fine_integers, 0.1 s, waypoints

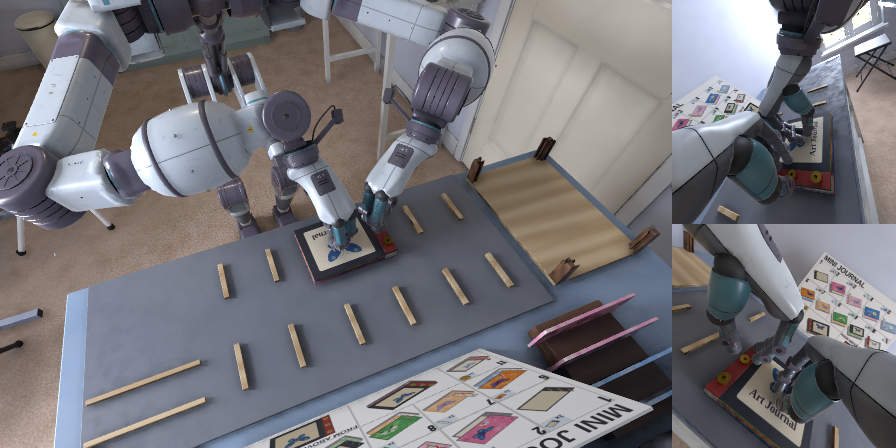R 729 60 848, 0 0 -100, 100 10 0, 0, tips 21 48 152, 33 69 154, 8 68 153. L 741 158 872, 6 -8 -100, -50 86 -10, 18, tips 21 -39 153, 34 -77 154, 9 -78 155. Base. Camera 1129 -100 1449, -56 23 -80, 41 91 -3
72856,6043,84798,-21096,-23271,-66,0,2118,4839,15200,3342,6896,15394,838,6752,15318,74105,15776,87178,-8099,29954,-1440,1828,2104,-3865,15325,3407,-7709,15428,873,-7756,15469,0,0,0

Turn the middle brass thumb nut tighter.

72883,5950,83424,-21062,-23235,89,0,2232,5123,15137,3322,6824,15369,836,6796,15321,74171,15627,86865,-8162,29936,-1529,1778,2158,-3908,15301,3414,-7731,15434,864,-7753,15401,-1,13,4
